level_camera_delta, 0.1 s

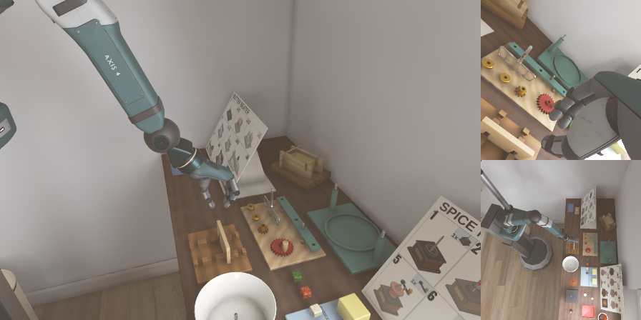R -64 484 628, 1 100 -4, 97 0 24, 20, tips 15 29 124, 24 65 126, 7 64 125. Base. Camera 1456, -1 50 87, 100 2 0

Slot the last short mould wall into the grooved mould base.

R503533508500498500501t500499500i500500500 B500500500
